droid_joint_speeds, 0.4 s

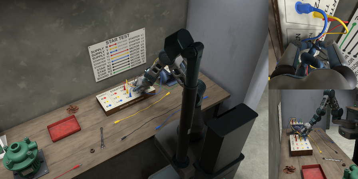R joints 41 -71 31 128 23 -17 62, 639 11 853, 69 -2 -72, 60 -53 60, 0, tips 0 -18 157, 23 0 160, 0 -24 98, 0 0 149. Torso joints 571. Base. Camera -532 624 2006, 67 -32 -67, -49 -87 -7

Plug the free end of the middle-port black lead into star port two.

[0.20, 0.08, -0.01, -0.04, -0.45, -0.13, -0.63, 1.00, 0.000, 0.000, 0.000, 0.000, 0.000, 0.000, 0.000, 0.000, 0.000, 0.000, 0.000, 0.000, 0.000, 0.000, 0.000, 0.000]
